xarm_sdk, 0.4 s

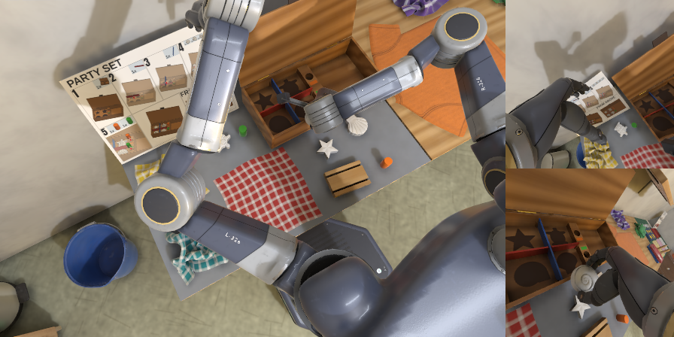R 467 -59 128, -1 -1 -100, 63 -77 0, 56, tips 15 11 124, 24 82 125, 6 82 125, -10 42 56, -22 42 51. L 590 152 418, 0 0 -100, -100 0 0, 96, tips 15 12 123, 21 -106 124, 4 -106 125, -13 -107 122, -28 -104 102. Base. Camera 162 301 946, 29 -14 -95, -47 -88 -1
right.set_servo_cartesian([467.4, -59.2, 128.0, -180.0, 0.5, 39.4])
right.set_gripper_position(498)
right.move_thumb(15.1, 10.7, 124.4)
right.move_index(24.0, 81.8, 125.4)
right.move_middle(6.4, 82.0, 125.2)
right.move_ring(-10.0, 42.2, 56.0)
right.move_little(-22.1, 41.7, 50.7)
left.set_servo_cartesian([590.3, 151.7, 418.2, 179.9, 0.0, -90.0])
left.set_gripper_position(850)
left.move_thumb(15.1, 12.0, 123.1)
left.move_index(21.1, -105.7, 124.2)
left.move_middle(4.0, -106.2, 125.3)
left.move_ring(-12.5, -106.9, 121.5)
left.move_little(-28.1, -104.4, 102.2)
base.move(0.0, 0.0, 0.0)

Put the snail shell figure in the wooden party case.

right.set_servo_cartesian([512.9, 2.0, 126.3, -180.3, -0.1, 42.4])
right.set_gripper_position(367)
right.move_thumb(16.0, 26.6, 122.6)
right.move_index(23.6, 74.6, 125.3)
right.move_middle(6.2, 73.6, 124.3)
right.move_ring(-10.4, 41.7, 56.6)
right.move_little(-21.5, 41.9, 51.4)
left.set_servo_cartesian([590.1, 151.9, 418.1, 179.9, 0.0, -90.0])
